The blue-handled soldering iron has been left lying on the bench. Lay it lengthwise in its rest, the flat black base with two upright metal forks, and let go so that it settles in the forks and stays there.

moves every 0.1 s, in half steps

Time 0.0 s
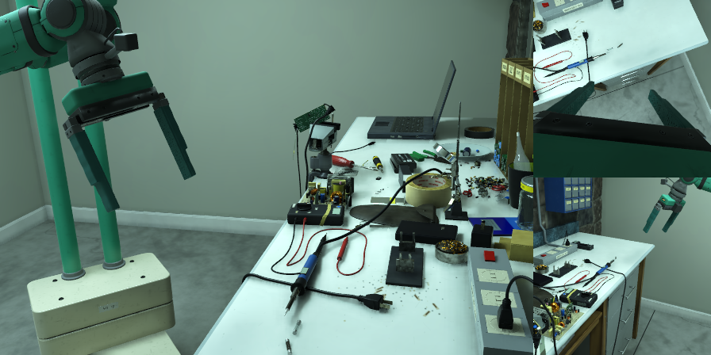C517 R455560440536590478430510429128e337521475

R500500500500500500460
R509502503500504500460
R524504511498508501460
R548510521496516501460
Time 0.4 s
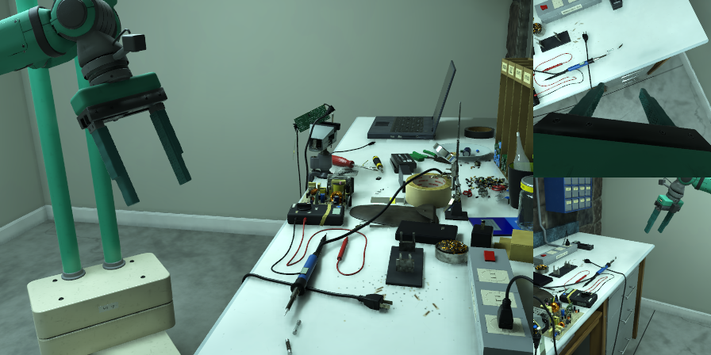C517 R458561441535590475427509432069e340520474

R571516532493524500467
R586522537491532501500
R590524539491536501500
R589526537490536499500
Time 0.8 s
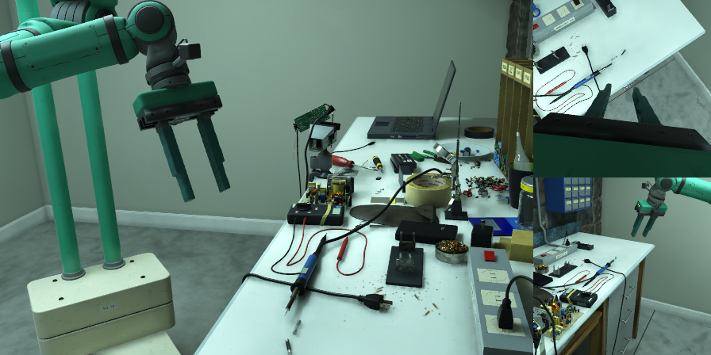C517 R476566449527589463413505450051e359521464

R585530538492536498500
R581532536492536498500
R576534532492536498500e635478476
R572538529493536500500e634444479
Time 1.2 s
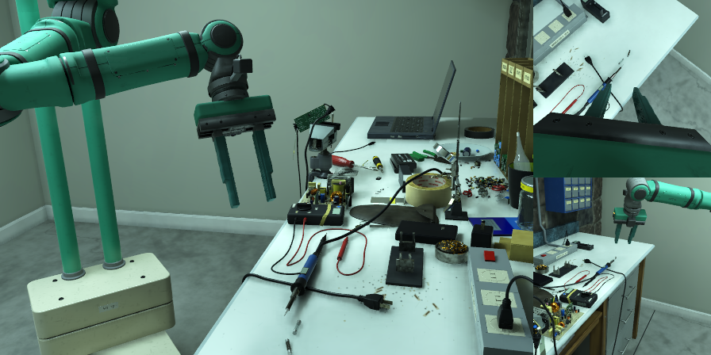C517 R491572456518586453404504472051e388522457

R564536525493538500500e634438489
R559538524494538502500e631450500
R555540522494536502500e628456509
R550544518494536502500e622462518
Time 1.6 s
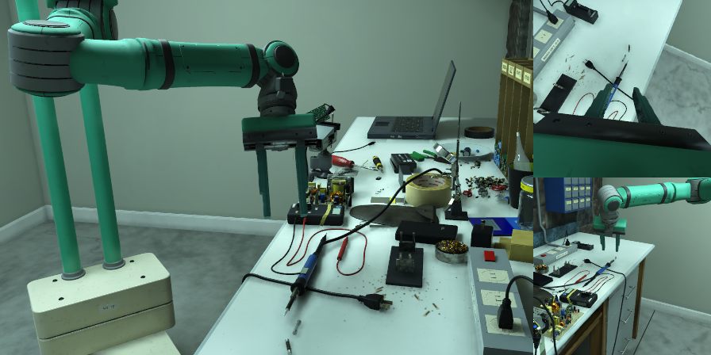C517 R506582461500583445400502502051e416510457

R543544515495536503500e615468525
R535542513495534503500e602474529
R530536509494528502500e586482530
R517528508496522501500e559494524
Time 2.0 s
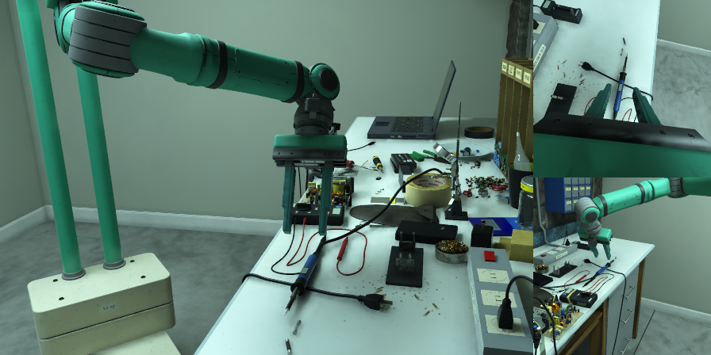C517 R512591463485581443403500526051e438505463

R510518505498514501500
R507510503498506501500
R507504503
hold
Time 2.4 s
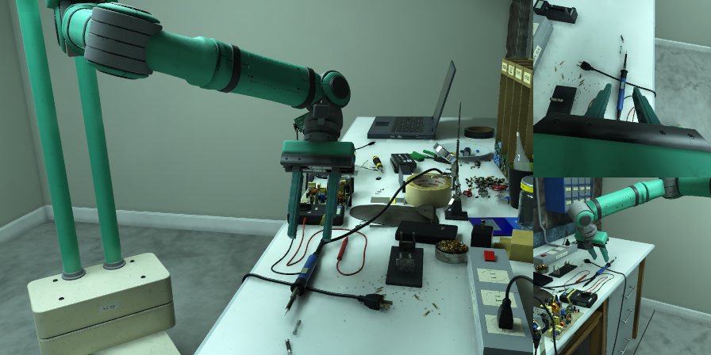C517 R514593464482580443405500530051e444506465

R499498503
R498500497
R498500497
R498500497
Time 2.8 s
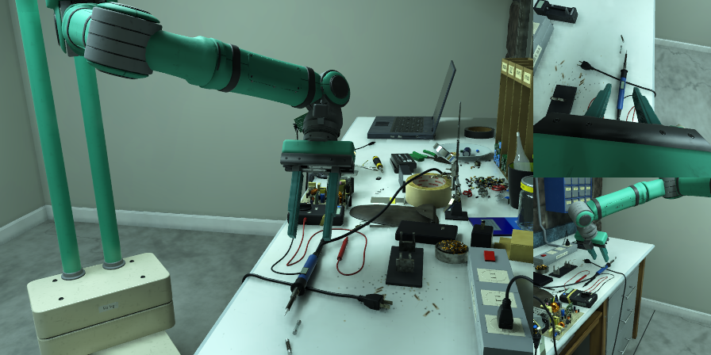C517 R514592464482580443405500530051e444506465

R499500498
hold
hold
R497510495
R494524487
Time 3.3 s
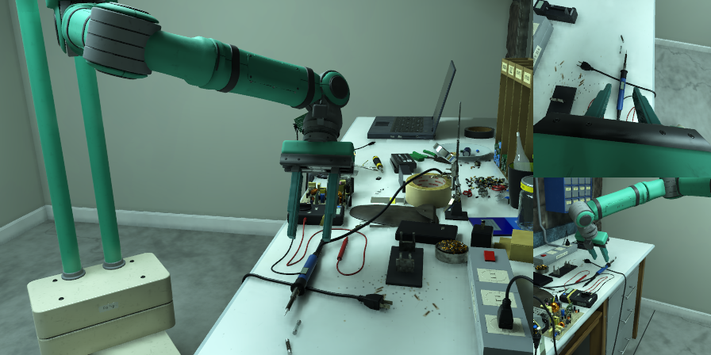C517 R514593463482580443405500530051e443506465

R491542475
R488552467
R488552467
R491542472
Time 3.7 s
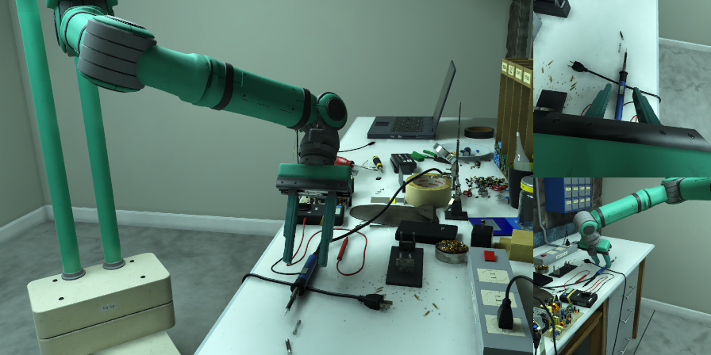C517 R511603457482580443405500530051e441511464

R494528480
R494516487
R498508494
hold
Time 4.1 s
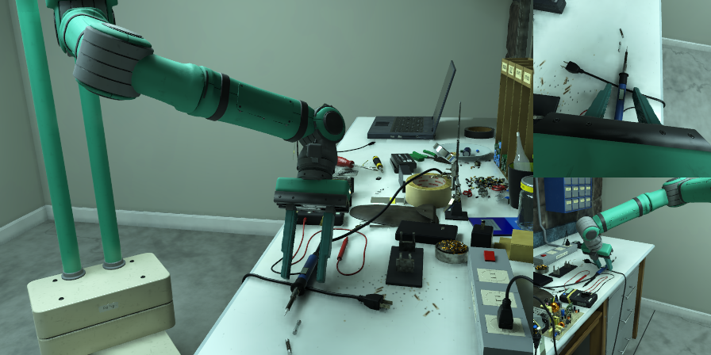C517 R510608454482580443405500530051e439513464

hold
hold
R500498500500500500460
R500498500500500500460
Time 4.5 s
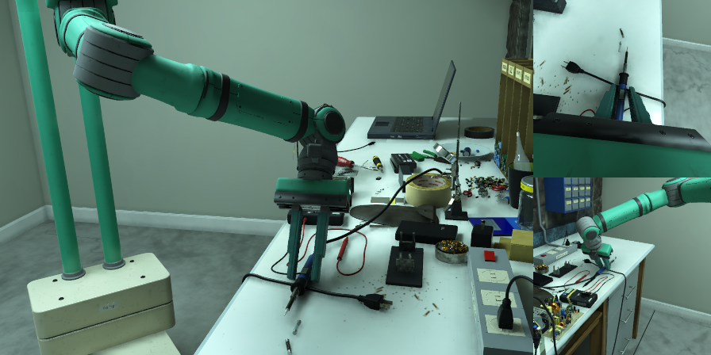C517 R510608454482580443405500530030e439513464

R500500500500500500470
R500500500
R501490502
R503474501
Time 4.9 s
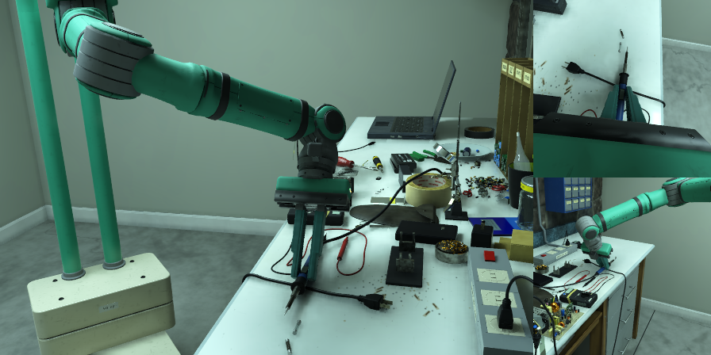C517 R510606454482580443405500530017e439513464

R518450505
R542430513502500499500
R567430525
R586444530
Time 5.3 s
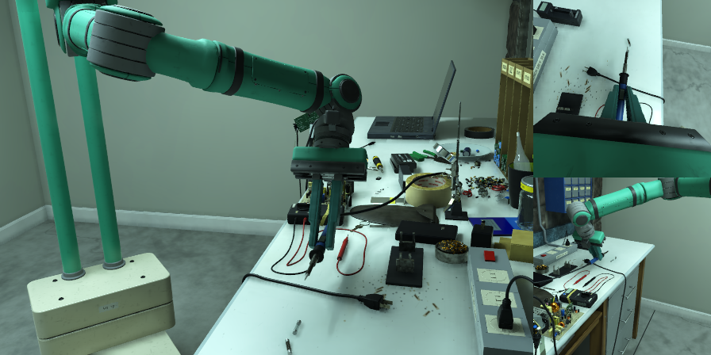C517 R521593458482581443405500530017e445507465

R598464534500500500500
R602478536
R603490537502498499500
R603500537
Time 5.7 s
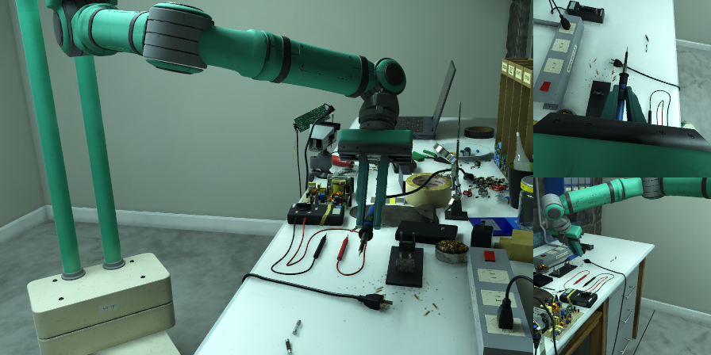C517 R543589465482581444405499530017e463506477

R592506531
R576510524
R554510517
R537508512
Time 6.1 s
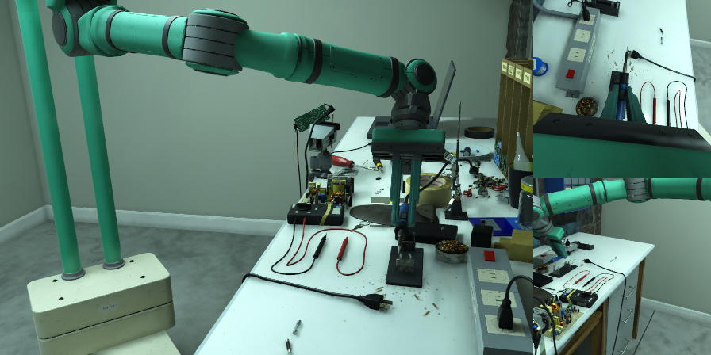C517 R557591470482581444404499530017e477509490

R520506506501500497500
hold
hold
hold
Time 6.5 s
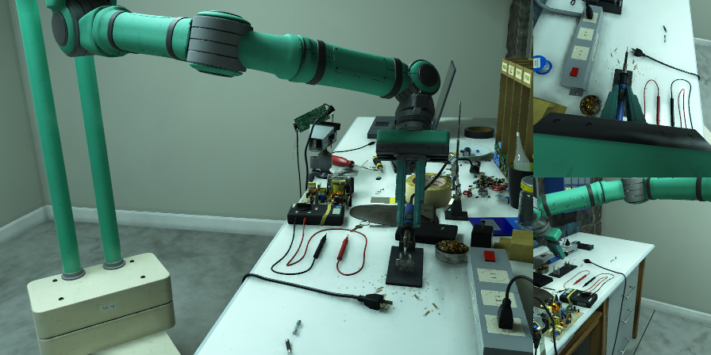C517 R559592471483581444404500529017e479510492

hold
hold
R497512499
R496524501498500501500
R497534499
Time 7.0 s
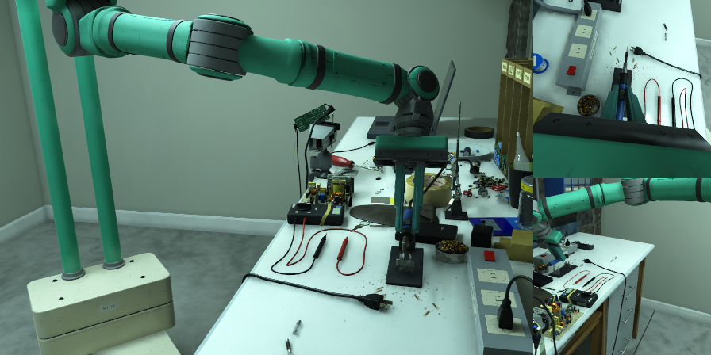C517 R558595471483581444404500529017e479511492

R500534500
R500530500
R499524503
R500518500
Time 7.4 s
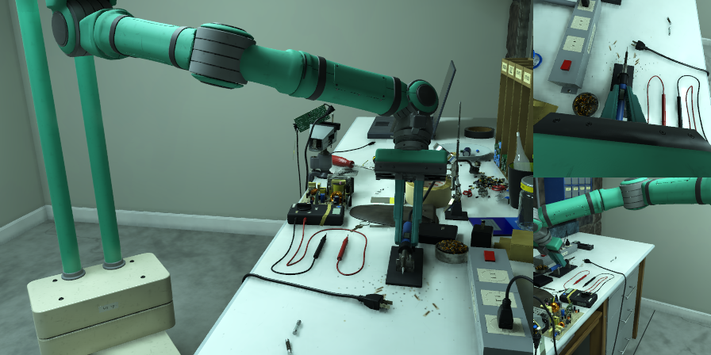C517 R558601471483581444404500529017e480515493

R500514500
R500508500
hold
hold
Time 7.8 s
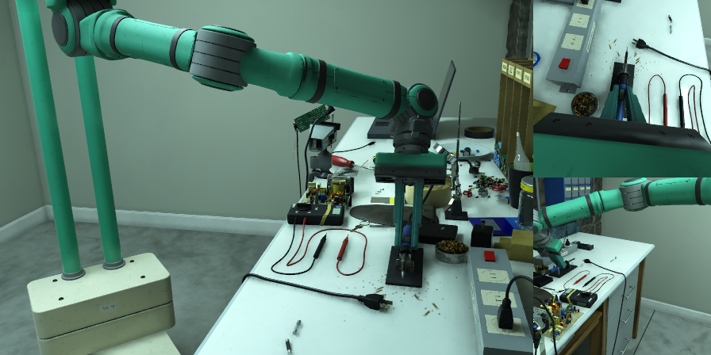C517 R558603471483581444404500530017e480516494

R500502500500500500519
hold
hold
hold
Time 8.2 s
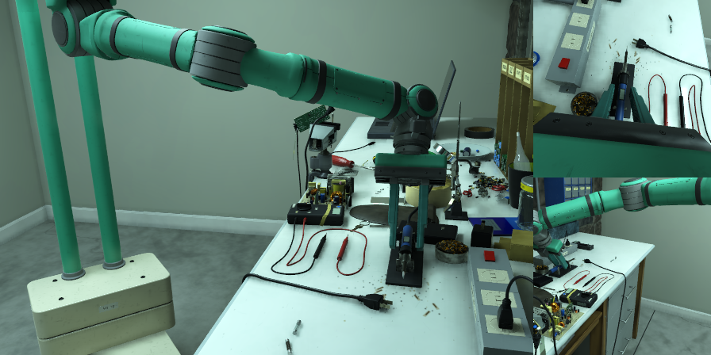C517 R558603471483581444404500529036e480516494

R501496502
R503488508
R505474516
R508460526
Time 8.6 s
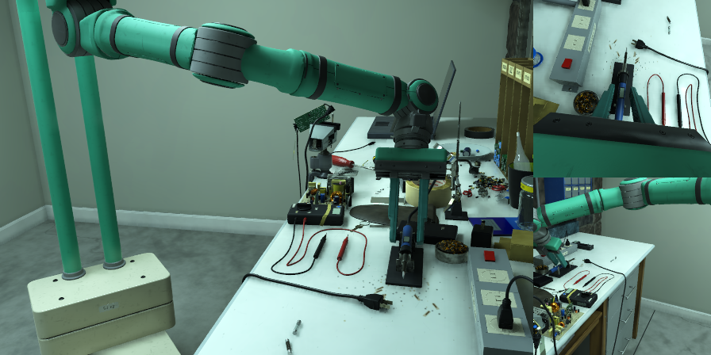C517 R559599473483581444404500530036e480515494

R511442536
R514428543
R513422542
R511424536
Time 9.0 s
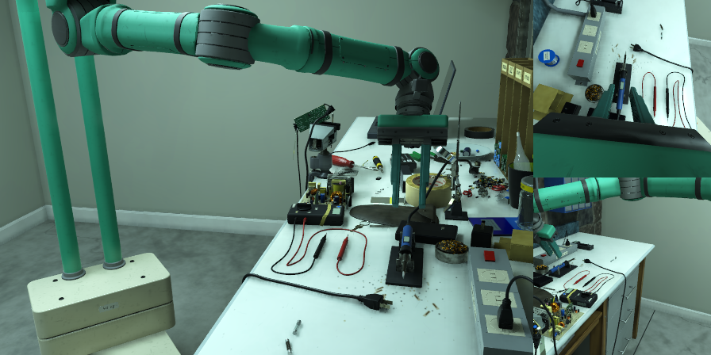C517 R562584482483581444404500529036e482507495

R509438528
R504460517
R500478507
hold
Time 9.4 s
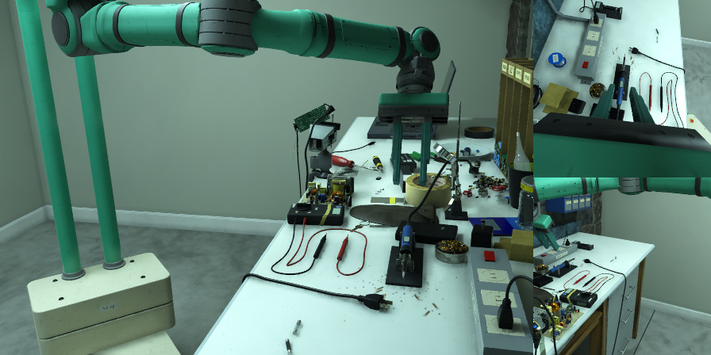C517 R563577485483581444404500529036e484502496

R500498500
hold
hold
hold
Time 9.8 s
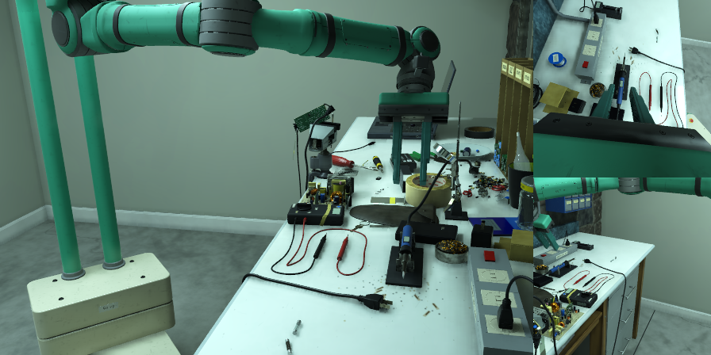C517 R563576485483581444404500529036e484502497

R500500500
hold
hold
R499500496
hold
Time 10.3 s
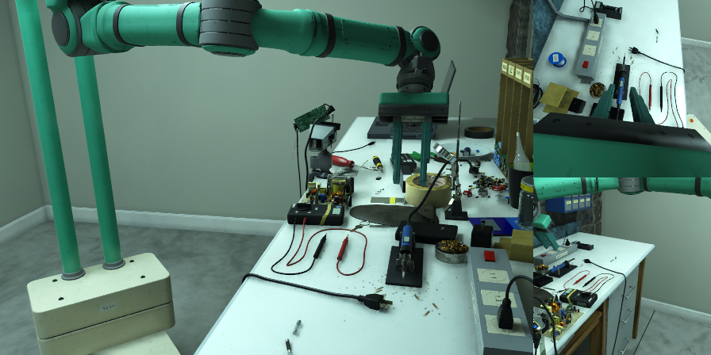C517 R563576485482581444404500530036e484502497

hold
hold
R501500504
hold
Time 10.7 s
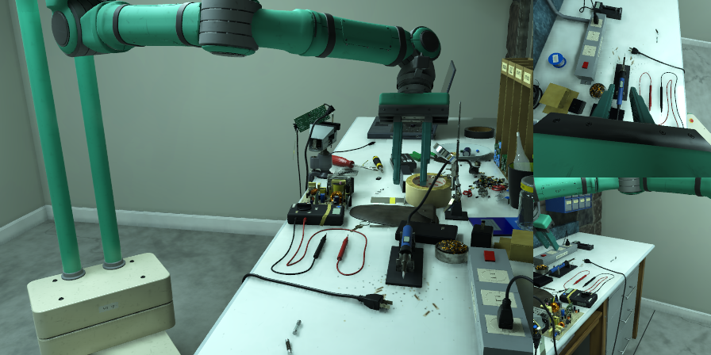C517 R563576485483581444404500530036e484502497

hold
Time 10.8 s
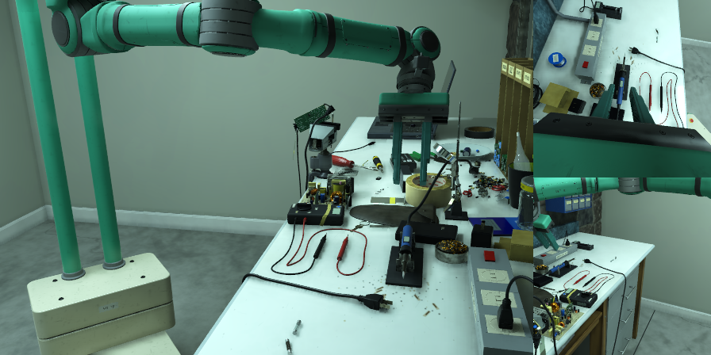C517 R563576485482581444404500530036e484502497

hold
hold
hold
R500500500
hold
hold
R500500500
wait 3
R501500502
hold
R500500500
R498498497
hold
hold
R501500502
R501500504
R500500500
R499500496
done
